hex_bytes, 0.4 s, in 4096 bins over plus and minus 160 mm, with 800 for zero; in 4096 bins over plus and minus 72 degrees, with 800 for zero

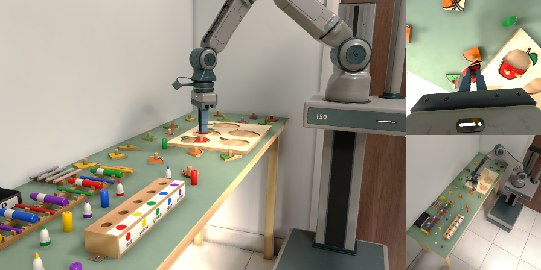R 2 282 1241, 0 100 -1, -34 1 94, 11. Base. Camera 369, 0 24 97, 100 -1 0

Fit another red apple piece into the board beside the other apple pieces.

785D1380B7FC8005E2FFF800800800
